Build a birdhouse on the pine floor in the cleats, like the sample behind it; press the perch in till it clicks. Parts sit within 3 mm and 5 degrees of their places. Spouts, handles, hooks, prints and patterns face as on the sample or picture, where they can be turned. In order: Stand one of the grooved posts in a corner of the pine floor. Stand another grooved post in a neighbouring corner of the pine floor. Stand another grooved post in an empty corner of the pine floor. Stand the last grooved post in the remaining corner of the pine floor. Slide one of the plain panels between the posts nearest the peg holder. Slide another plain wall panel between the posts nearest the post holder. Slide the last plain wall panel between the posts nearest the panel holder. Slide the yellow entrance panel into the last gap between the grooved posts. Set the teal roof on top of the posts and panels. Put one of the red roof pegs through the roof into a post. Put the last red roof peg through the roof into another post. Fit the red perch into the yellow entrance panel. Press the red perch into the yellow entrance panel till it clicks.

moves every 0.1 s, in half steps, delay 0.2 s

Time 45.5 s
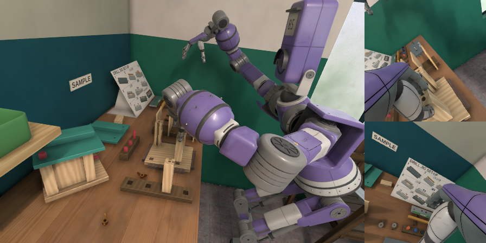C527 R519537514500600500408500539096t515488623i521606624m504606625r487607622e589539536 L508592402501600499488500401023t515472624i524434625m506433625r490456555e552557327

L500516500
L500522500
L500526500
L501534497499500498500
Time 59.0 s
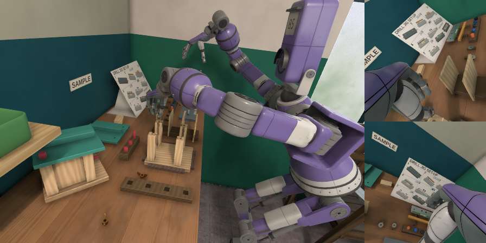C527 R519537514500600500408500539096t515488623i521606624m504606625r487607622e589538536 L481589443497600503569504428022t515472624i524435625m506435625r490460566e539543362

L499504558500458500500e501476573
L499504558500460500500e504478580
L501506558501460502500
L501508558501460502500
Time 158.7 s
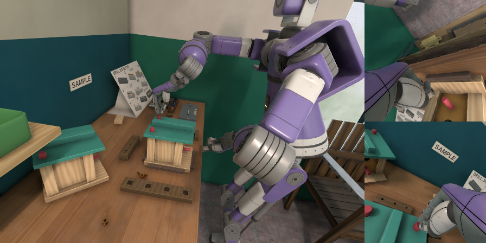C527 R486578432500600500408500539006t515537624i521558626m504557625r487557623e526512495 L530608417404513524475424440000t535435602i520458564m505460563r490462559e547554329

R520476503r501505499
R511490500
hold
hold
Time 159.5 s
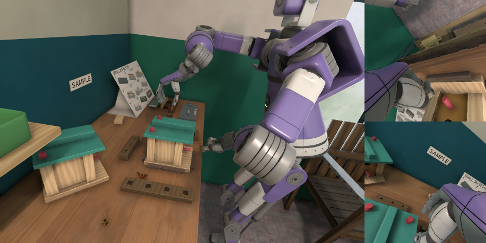C527 R492570433500600500408500539040t515519625i521574625m504574625r488575622e527509497 L530608417404513524475424440000t535435602i520458564m505460563r490462559e547554329

hold
hold
R500500500
hold
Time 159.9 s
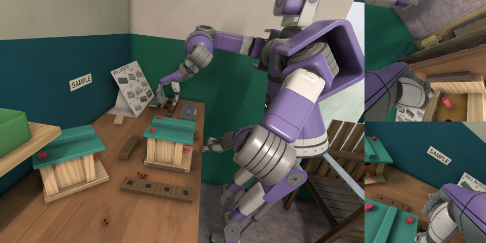C527 R492570433500600500408500539040t515519625i521574625m504574625r488575622e527509497 L530608417404513524475424440000t535435602i520458564m505460563r490462559e547554329

done
